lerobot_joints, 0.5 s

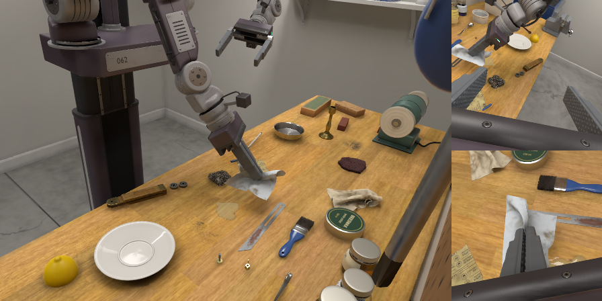R joints -3 64 88 114 16 45, 622 -90 983, 54 28 -80, 46 -89 0, 2. L joints 32 35 124 64 72 26, 382 124 1180, 21 -87 -44, -96 -27 8, 110. Torso joints 835. Camera 949 -641 1395, -53 69 -49, 77 63 6
{"right_j1.pos": -3.3, "right_j2.pos": 64.1, "right_j3.pos": 87.6, "right_j4.pos": 114.3, "right_j5.pos": 15.9, "right_j6.pos": 45.5, "right_grip.pos": 2, "left_j1.pos": 31.8, "left_j2.pos": 34.9, "left_j3.pos": 124.2, "left_j4.pos": 63.9, "left_j5.pos": 72.2, "left_j6.pos": 26.2, "left_grip.pos": 100, "t1.pos": 835.2}

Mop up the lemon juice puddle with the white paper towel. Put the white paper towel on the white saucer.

{"right_j1.pos": 4.1, "right_j2.pos": 66.0, "right_j3.pos": 92.0, "right_j4.pos": 130.5, "right_j5.pos": 20.1, "right_j6.pos": 27.7, "right_grip.pos": 2, "left_j1.pos": 31.9, "left_j2.pos": 34.9, "left_j3.pos": 124.2, "left_j4.pos": 63.9, "left_j5.pos": 72.1, "left_j6.pos": 26.2, "left_grip.pos": 100, "t1.pos": 835.2}
